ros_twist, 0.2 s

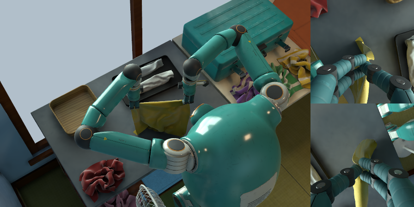R 288 -5 1024, 0 1 -100, -92 39 0, 0, tips 0 -9 146, 12 3 147, -12 3 147. L 386 208 1025, 1 0 -100, 92 -40 0, 0, tips 0 5 146, 12 -2 147, -12 -2 147. Base. Camera -393 620 2466, 43 -29 -85, -53 -85 2

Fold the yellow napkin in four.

right_twist: {linear: {x: 0.009, y: -0.123, z: 0.074}, angular: {x: 0.03, y: -0.01, z: 0.30}}
right_gripper: {position: 0.000}
right_thumb: {thumb_x: 0.000, thumb_y: 0.000, thumb_z: 0.000}
right_index: {index_x: 0.000, index_y: 0.000, index_z: 0.000}
right_middle: {middle_x: 0.000, middle_y: 0.000, middle_z: 0.000}
left_twist: {linear: {x: -0.061, y: -0.091, z: 0.071}, angular: {x: 0.01, y: -0.01, z: 0.32}}
left_gripper: {position: 0.000}
left_thumb: {thumb_x: 0.000, thumb_y: 0.000, thumb_z: 0.000}
left_index: {index_x: 0.000, index_y: 0.000, index_z: 0.000}
left_middle: {middle_x: 0.000, middle_y: 0.000, middle_z: 0.000}
cmd_vel: {linear: {x: 0.000, y: 0.000}, angular: {z: 0.00}}
